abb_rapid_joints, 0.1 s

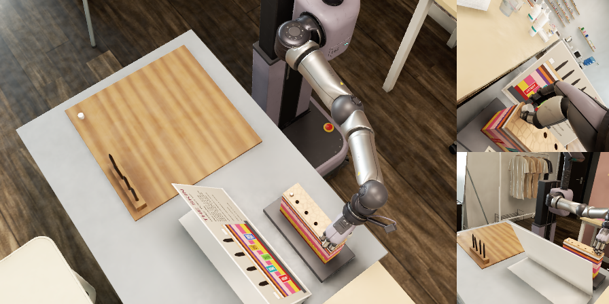R joints 87 0 -122 41 89 -84 50, 609 -429 187, 0 0 -100, 2 -100 0, 12, tips 13 26 104, 17 51 105, 3 51 105, -11 45 102. Torso joints 736. Base. Camera 801 -876 1576, -38 24 -90, 58 82 -2
MoveAbsJ [86.7,0.4,-122.2,41.1,88.8,-83.9,49.5], vmax, fine, tool0;
g_MoveTo 11.9;
Set_thumb [12.9,26.4,104.4];
Set_index [17.5,50.7,105.3];
Set_middle [3.5,51.1,104.9];
Set_ring [-10.8,45.0,102.1];
Set_torso [735.9];
Set_base [0.0,0.0,0.0];

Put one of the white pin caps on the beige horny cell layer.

MoveAbsJ [86.3,0.3,-122.0,41.3,88.7,-83.6,49.7], vmax, fine, tool0;
g_MoveTo 0.0;
Set_thumb [13.9,35.8,102.1];
Set_index [17.8,45.1,103.6];
Set_middle [3.0,48.4,104.1];
Set_ring [-10.8,45.0,102.2];
Set_base [-0.2,0.0,0.0];
